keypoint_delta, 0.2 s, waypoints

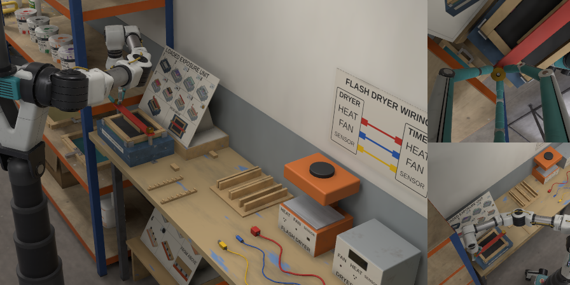R -389 1188 2379, -1 100 0, -63 -1 -77, 22, tips 0 -18 198, 15 8 198, -14 11 199. Base. Camera 1331, 1 50 86, 100 -1 0

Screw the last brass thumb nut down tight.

R499500501501500475501500529t500515495i481489492m516483492 B500500500
